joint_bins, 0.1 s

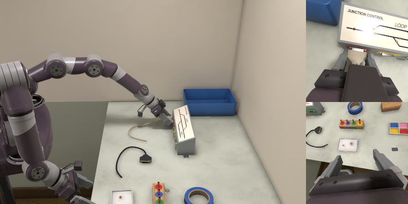R joints 74 2 41 125 88 41 20, 275 -401 151, 67 5 -74, 5 -100 -2, 94. L joints -2 65 18 50 48 10 -56, 731 133 44, 63 -15 -76, -24 -97 0, 54. Torso joints 700. Base. Camera 270 -1198 958, 24 83 -50, 96 -27 0

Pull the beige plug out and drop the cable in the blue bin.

128 128 129 127 129 128 127 255 128 124 133 130 141 127 115 119 129 128 128 128
